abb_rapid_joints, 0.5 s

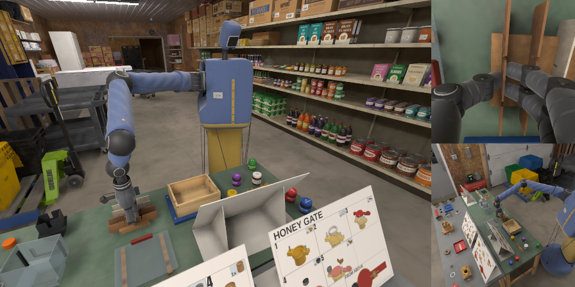R joints 101 33 -123 66 -72 19 -84, 934 -409 848, -5 -3 -100, -90 -44 6, 0, tips 0 -10 176, 15 10 178, -15 10 178. Torso joints 657. Base. Camera 1524 -39 1485, -90 -3 -44, -2 100 -2
MoveAbsJ [101.3,33.3,-122.9,65.9,-72.4,19.2,-83.6], vmax, fine, tool0;
g_MoveTo 0.0;
Set_thumb [0.0,-10.1,176.3];
Set_index [15.2,10.4,177.6];
Set_middle [-15.2,10.4,177.6];
Set_torso [657.3];
Set_base [0.0,0.0,0.0];

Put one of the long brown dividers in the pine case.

MoveAbsJ [102.0,33.4,-122.8,66.2,-73.1,19.4,-83.7], vmax, fine, tool0;
Set_thumb [0.0,12.3,164.0];
Set_index [15.2,-6.7,169.4];
Set_middle [-15.2,-6.7,169.4];
